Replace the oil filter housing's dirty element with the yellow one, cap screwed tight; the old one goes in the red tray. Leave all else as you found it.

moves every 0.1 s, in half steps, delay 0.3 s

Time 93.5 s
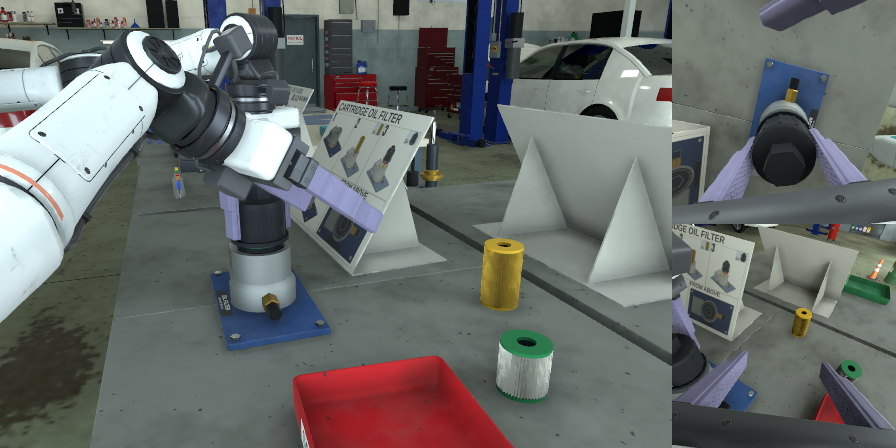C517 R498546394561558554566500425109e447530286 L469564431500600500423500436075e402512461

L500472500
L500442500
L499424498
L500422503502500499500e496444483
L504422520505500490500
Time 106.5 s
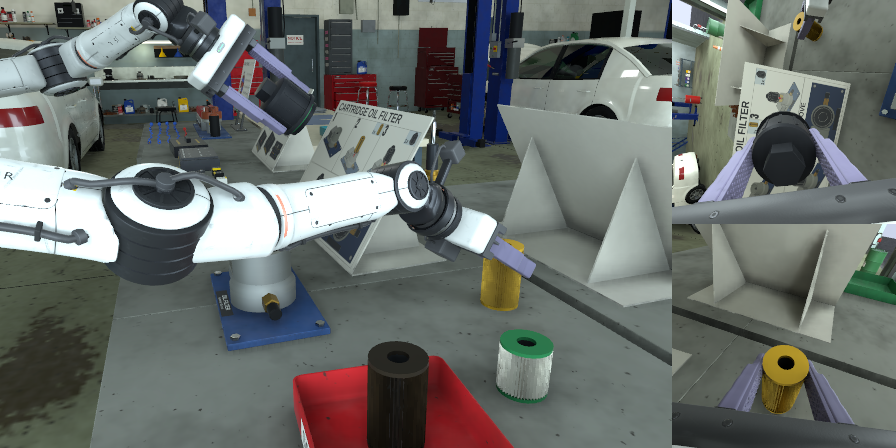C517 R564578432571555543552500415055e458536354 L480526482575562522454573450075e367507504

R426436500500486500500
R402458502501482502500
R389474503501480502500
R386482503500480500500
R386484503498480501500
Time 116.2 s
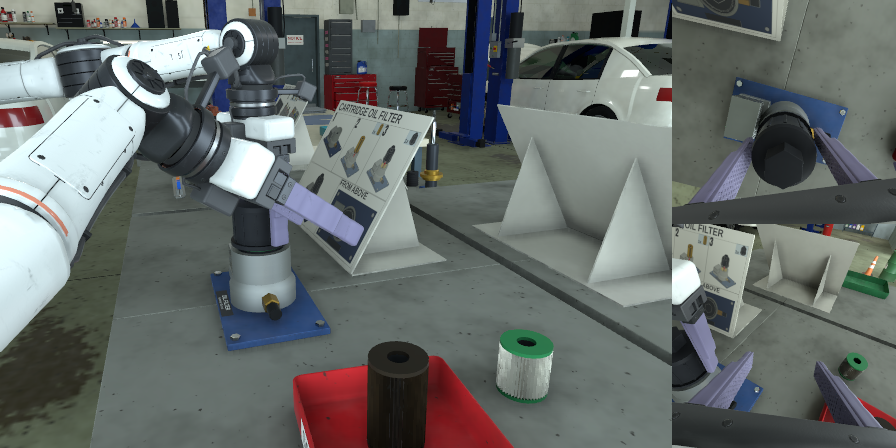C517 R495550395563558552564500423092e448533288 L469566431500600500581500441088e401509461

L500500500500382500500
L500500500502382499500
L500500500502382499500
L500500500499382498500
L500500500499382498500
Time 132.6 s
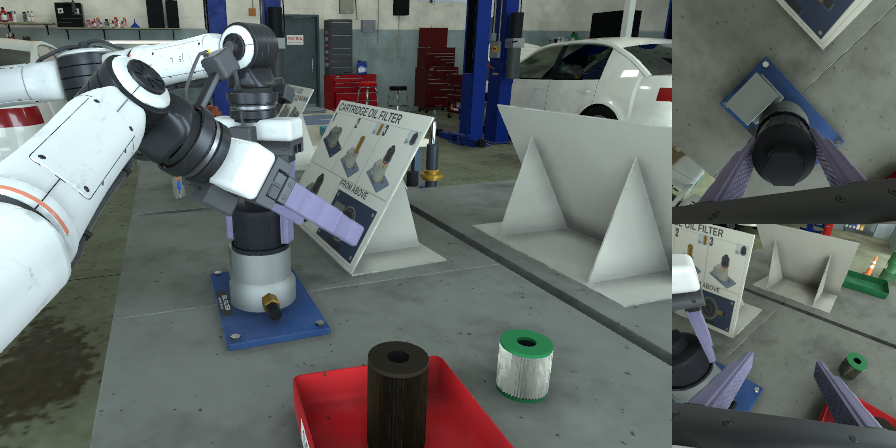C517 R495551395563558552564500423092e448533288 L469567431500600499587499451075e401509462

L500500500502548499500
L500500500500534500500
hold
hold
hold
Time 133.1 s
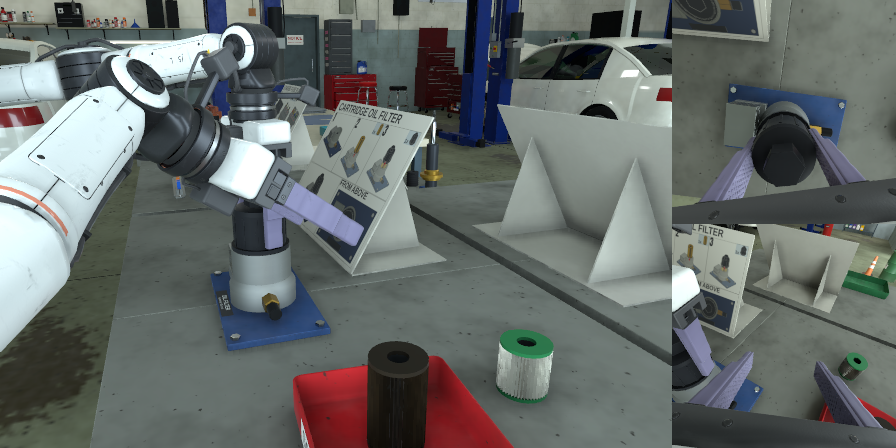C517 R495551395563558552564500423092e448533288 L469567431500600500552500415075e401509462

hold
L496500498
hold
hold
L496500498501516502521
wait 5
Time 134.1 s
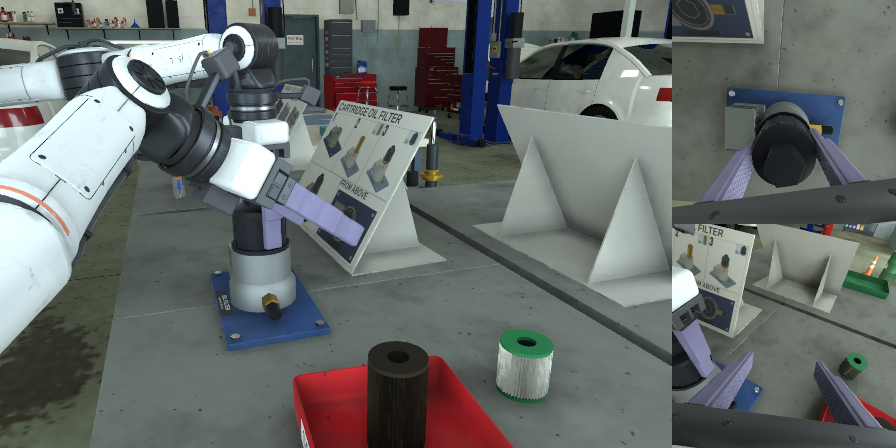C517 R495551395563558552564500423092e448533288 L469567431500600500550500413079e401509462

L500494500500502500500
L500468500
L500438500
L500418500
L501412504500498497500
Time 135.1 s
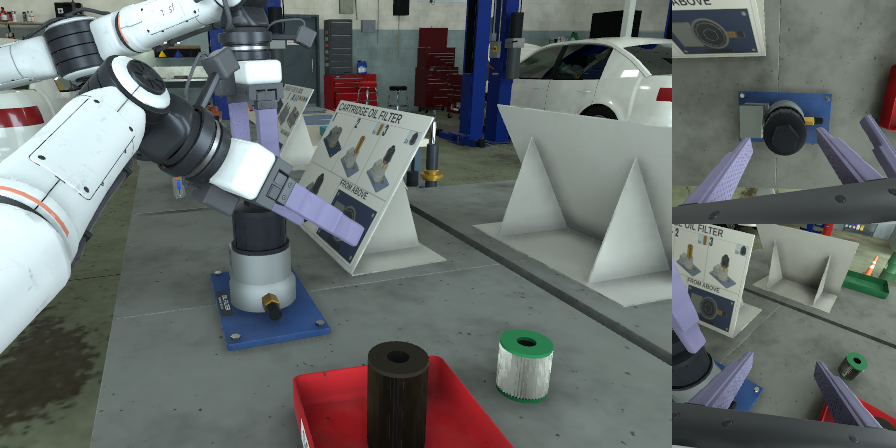C517 R495551395563558552564501423092e448533288 L469544433508600502550498413096e397496465

L517482562500468450500e447518582
L515480564497470450500e443520575
L517480562495470449500
L514482556494474453500
L511482546493480461500
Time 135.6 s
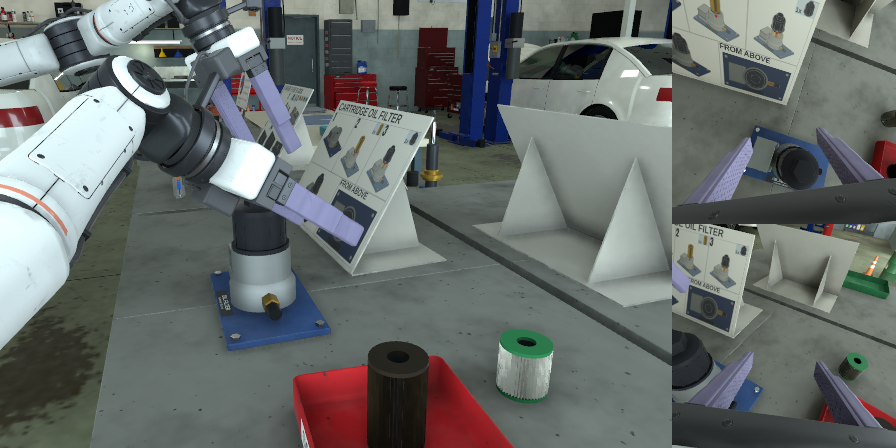C517 R495551395563558552564501423092e448532288 L474537449545589512567476430096e387498485

L505490527496488477500
L502498509
L503500500500500500500
hold
hold
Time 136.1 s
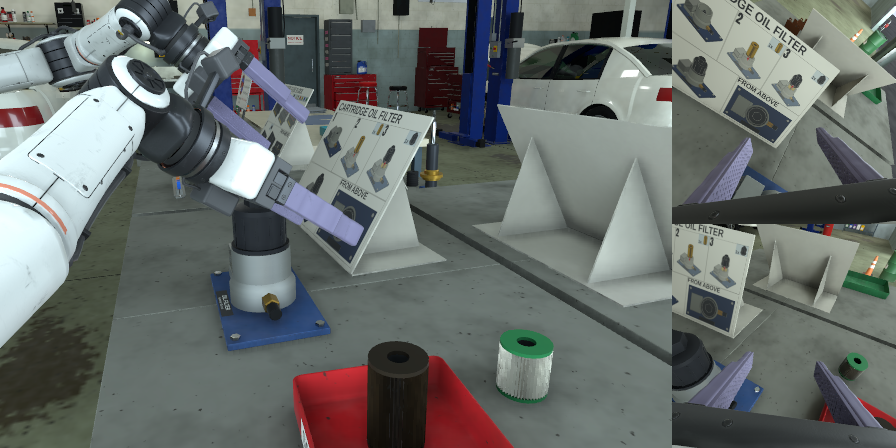C517 R494550395563558552564500423092e448532288 L477533462571567520566446447096e375503498

hold
hold
hold
hold
hold
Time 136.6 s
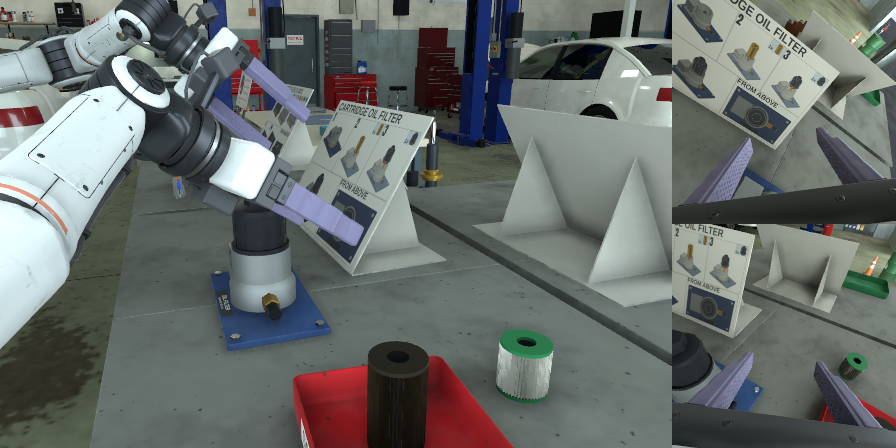C517 R495551395563558552564500423092e448532288 L477533462571567520566446447096e375503498

hold
hold
hold
hold
hold
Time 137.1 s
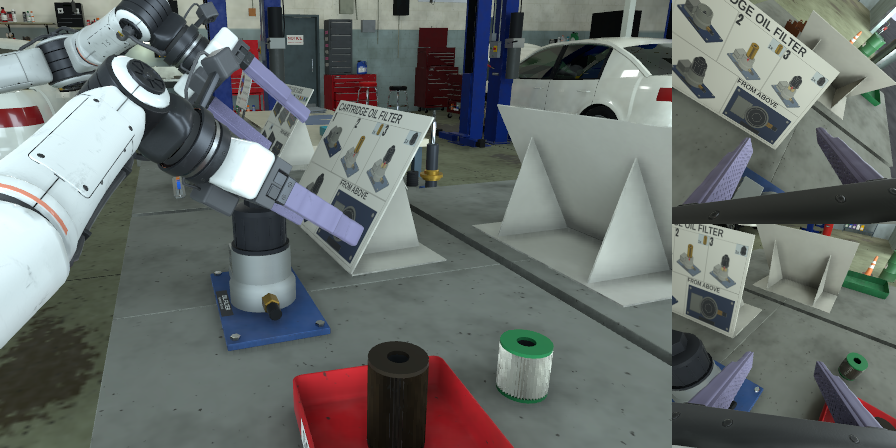C517 R495550395563558552564500423092e448532288 L477533462571567520566446447096e375503498

done
